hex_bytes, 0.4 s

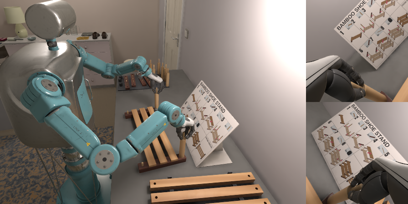R 147 596 607, 1 100 1, 86 -1 52, 10, tips 14 33 124, 21 58 125, 4 59 125. L 28 596 1021, 2 100 -1, -100 2 -5, 9, tips 13 -35 124, 22 -56 125, 4 -62 125. Base. Camera 767, 0 55 83, 100 0 0

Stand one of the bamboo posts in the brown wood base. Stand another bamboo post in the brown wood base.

7F97F886F800800800FFF8008008008008008008008008007FE7F17A6800800800FFF8087E07F3800800800800800800800800800
